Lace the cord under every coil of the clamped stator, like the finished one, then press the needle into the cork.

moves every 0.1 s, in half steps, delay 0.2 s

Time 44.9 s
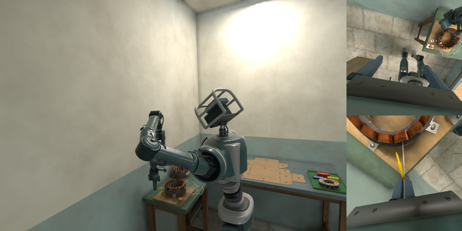C506 R459679592500600500542500409005e533622603 L474584513501600499550500586110e471554442

R541500530502526499500
R548500532500532500500e545528535
R548500529500534500500
R541502522500532500500
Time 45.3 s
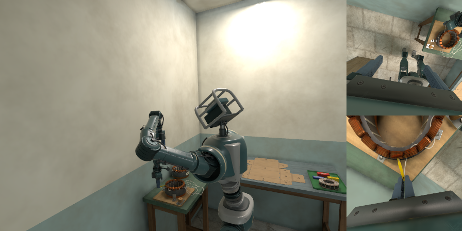C506 R466679598499600500527500404005e540626610 L474584513501600500550500586110e471554442

R528504512499524498500
R513504505499516498510
R506502501500506500509
hold
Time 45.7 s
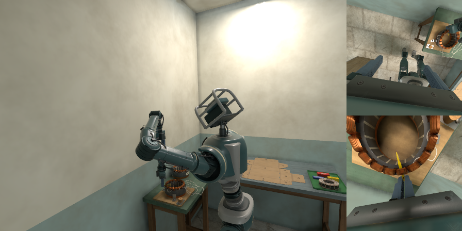C506 R472679601500600500509500400007e546629613 L474584513501600499550500586110e471554442

R500500500500500500500
R497488500500500500503
R497464500
R517458500
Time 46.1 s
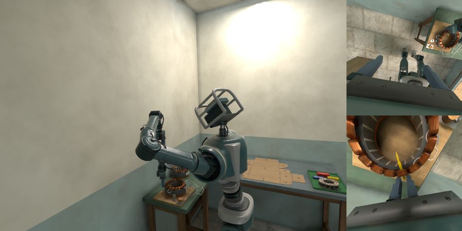C506 R472678601499600500508500400017e546629613 L474584513501600499550500586110e471554442

R552472504
R569492507
R559500507
R536504502
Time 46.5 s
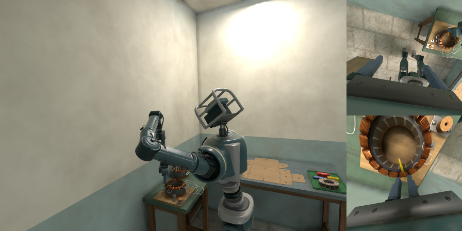C506 R482672602499600500508500400017e553630619 L474584513501600499550500586110e471554442

R516504498
R504502499
hold
hold
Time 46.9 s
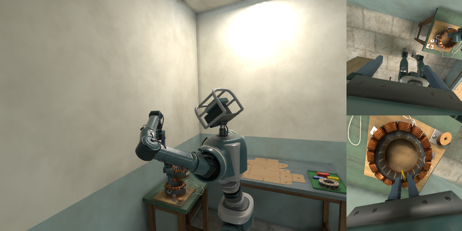C506 R485673602499600500508500400017e557631621 L474584513501600499550500586110e471554442

R501518502500496497500
R502536503500494497500
R502536503500492500500
R501524502
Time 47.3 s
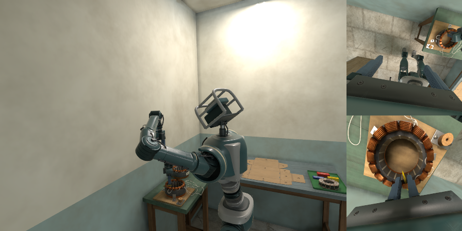C506 R485677602501600500511500401017e557632620 L474584513501600499550500586110e471554442

R501512502500496500500
hold
hold
R499500498500500500483
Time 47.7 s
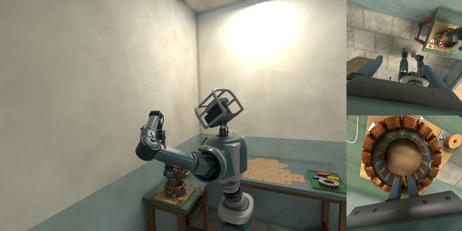C506 R485680603500600500514500401017e558632620 L474584513501600499550500586110e471554442

hold
hold
hold
R504498499
